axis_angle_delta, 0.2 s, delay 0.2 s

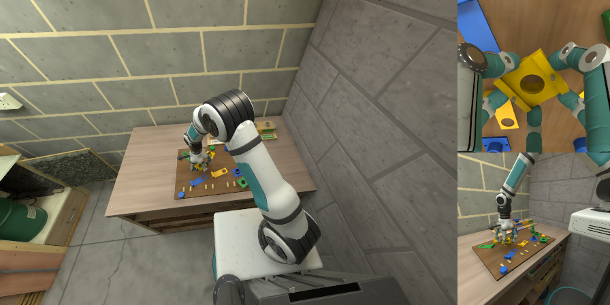R 511 294 74, 0 -1 -100, 73 -69 0, 56, tips 0 -35 146, 35 -11 146, 21 30 146, -21 29 146, -34 -11 146. Base. Head -7 54. Camera 14 187 875, 58 -7 -81, -12 -99 1

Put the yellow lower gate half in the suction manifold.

position: 0.1 -0.3 0.1; rotation: 1.00 0.07 -0.04 0.2; gripper: 4.1; thumb: 0.0 1.0 -0.4; index: -1.4 0.4 -0.5; middle: -0.5 -1.1 -0.4; ring: 0.5 -1.1 -0.4; little: 1.2 0.2 -0.4
base: 0.2 -8.4 -0.2
head: -0.1 0.0
